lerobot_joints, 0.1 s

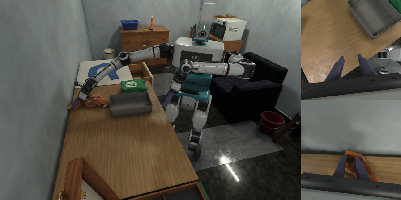R joints 67 66 -98 39 68 -34 60, 486 -825 800, 31 -60 -74, -89 -46 0, 28. L joints 102 8 -93 87 100 -69 -4, 456 -114 993, 10 -34 -94, -99 -12 -6, 50. Torso joints 347. Base. Camera 1261 52 1592, -77 -25 -58, -33 95 2
{"right_j1.pos": 66.9, "right_j2.pos": 66.3, "right_j3.pos": -97.5, "right_j4.pos": 39.3, "right_j5.pos": 67.5, "right_j6.pos": -34.2, "right_j7.pos": 59.8, "right_grip.pos": 22, "left_j1.pos": 102.0, "left_j2.pos": 7.7, "left_j3.pos": -93.1, "left_j4.pos": 87.0, "left_j5.pos": 99.9, "left_j6.pos": -68.8, "left_j7.pos": -4.4, "left_grip.pos": 39, "t1.pos": 346.6, "forward.pos": 0.0, "left.pos": 0.0, "turn_left.pos": 0.0}

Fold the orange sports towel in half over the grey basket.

{"right_j1.pos": 66.2, "right_j2.pos": 66.3, "right_j3.pos": -97.6, "right_j4.pos": 39.1, "right_j5.pos": 67.6, "right_j6.pos": -33.6, "right_j7.pos": 59.9, "right_grip.pos": 15, "left_j1.pos": 102.0, "left_j2.pos": 7.5, "left_j3.pos": -93.1, "left_j4.pos": 86.7, "left_j5.pos": 99.9, "left_j6.pos": -68.9, "left_j7.pos": -4.5, "left_grip.pos": 39, "t1.pos": 346.4, "forward.pos": -0.2, "left.pos": 0.0, "turn_left.pos": 0.0}
